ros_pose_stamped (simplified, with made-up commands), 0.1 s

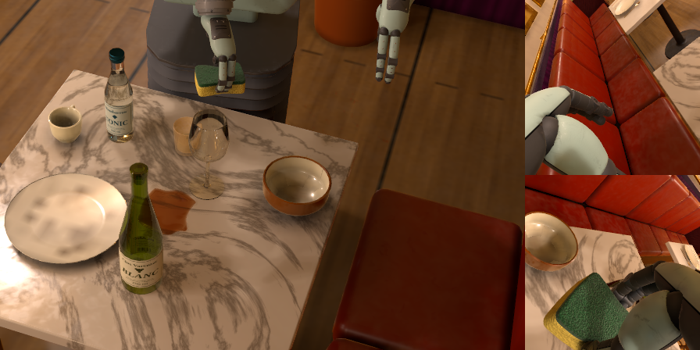R 372 23 870, -1 -7 -100, 95 31 -3, 40, tips 13 13 105, 18 65 106, 4 66 105. L 483 285 1036, 0 0 -100, -100 0 0, 81, tips 13 10 103, 18 -89 104, 3 -90 105. Camera 1613 111 1869, -71 0 -71, -7 99 8
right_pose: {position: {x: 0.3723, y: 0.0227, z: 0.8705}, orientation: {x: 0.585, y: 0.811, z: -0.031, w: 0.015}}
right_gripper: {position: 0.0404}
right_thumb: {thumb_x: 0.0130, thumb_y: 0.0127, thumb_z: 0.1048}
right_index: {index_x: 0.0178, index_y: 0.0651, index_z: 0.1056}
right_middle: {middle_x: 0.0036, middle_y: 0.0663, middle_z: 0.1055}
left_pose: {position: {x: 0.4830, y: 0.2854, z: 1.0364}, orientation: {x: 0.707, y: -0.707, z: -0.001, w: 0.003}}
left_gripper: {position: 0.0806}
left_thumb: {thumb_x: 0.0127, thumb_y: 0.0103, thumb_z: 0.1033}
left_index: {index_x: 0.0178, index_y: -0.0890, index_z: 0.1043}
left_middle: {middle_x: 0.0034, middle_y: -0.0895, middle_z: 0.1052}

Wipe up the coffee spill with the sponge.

right_pose: {position: {x: 0.3965, y: 0.0003, z: 0.9091}, orientation: {x: 0.556, y: 0.830, z: -0.034, w: 0.019}}
right_gripper: {position: 0.0254}
right_thumb: {thumb_x: 0.0123, thumb_y: 0.0168, thumb_z: 0.1045}
right_index: {index_x: 0.0178, index_y: 0.0633, index_z: 0.1054}
right_middle: {middle_x: 0.0036, middle_y: 0.0645, middle_z: 0.1052}
left_pose: {position: {x: 0.4828, y: 0.2853, z: 1.0365}, orientation: {x: 0.707, y: -0.707, z: -0.001, w: 0.002}}
